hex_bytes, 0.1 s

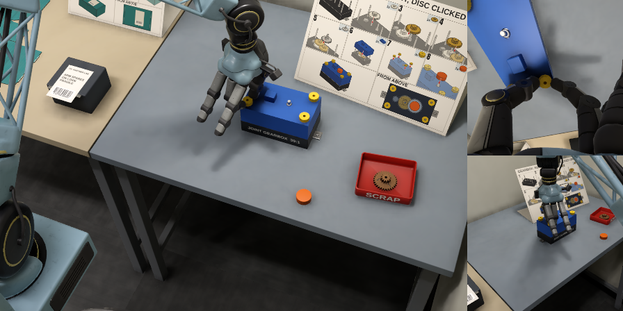R -42 1174 1039, 0 100 1, -69 0 -72, 18, tips 0 -22 175, 30 125 157, 0 19 178, -30 123 159. Base. Camera 1291, -5 80 59, 100 6 0

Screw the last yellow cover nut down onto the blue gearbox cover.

7F37FC801802801941FB0800800800800800800800800800800800800800800800
